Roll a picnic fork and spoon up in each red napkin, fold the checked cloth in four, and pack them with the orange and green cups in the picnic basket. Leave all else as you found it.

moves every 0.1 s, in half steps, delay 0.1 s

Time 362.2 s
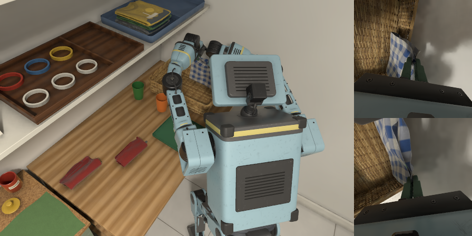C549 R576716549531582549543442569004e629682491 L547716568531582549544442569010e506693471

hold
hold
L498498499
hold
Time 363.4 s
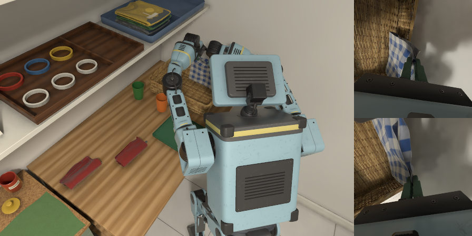C549 R576717550531581549543442569004e629682491 L547717568531582549543442569010e507693471

R512510517505500497500 L512510517505500497500
R507510511 L507510511504500498500
R500512503 L502512504
R493514492498502503500 L495514493496500502500
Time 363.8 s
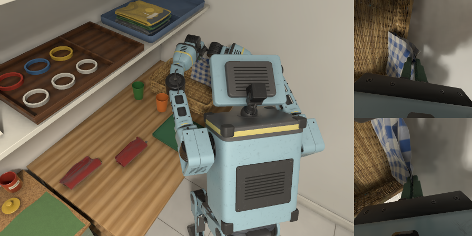C549 R579719554533579552542439567004e630683492 L550719572533579552542439567010e510695472

R488514483492502507500e498500499 L488516483491500505500
R486514476488500509500 L484516478487500507500
R484512475487500507500 L483512474485500509500
R483510474487500507500 L481510472485500509500
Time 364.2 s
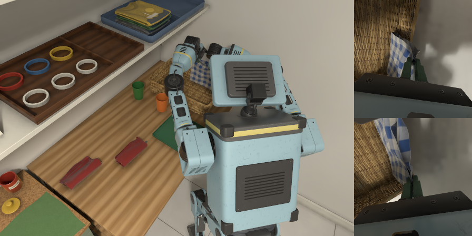C549 R577722550530583547545444570004e630684492 L548722569530583547544444570010e509696472

R479508471485500509500 L479510471488500509500
R481508470487500510500 L481510470488500509500
R481510470488500509500 L481508470487500507500
R484512472487500507500 L483510474487500507500e491490493
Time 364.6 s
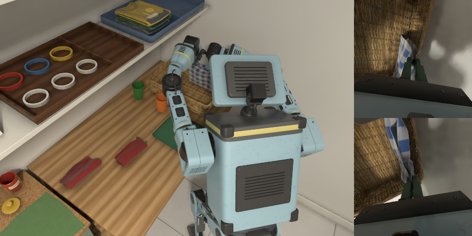C549 R573724544524589539548455575004e630685493 L543724563524589539547454575010e506695471

R483512474488500506500 L484512475489500507500
R483512476491502505500 L483512476489500507500
R484514478491502505500 L483516476491500505500
R486516479491500505500 L486516479491500505500
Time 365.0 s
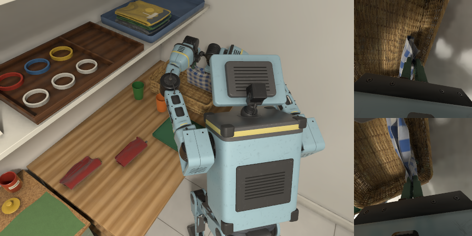C549 R569727538520593531550463579004e629687493 L540727557519593531550464579010e503693470

R488516480492500507500 L488516480491500505500
R489514481493500505500 L488516483492500504500
R490514484493500505500 L488516483495500503500
R488514486493500505500 L491514485495500503500
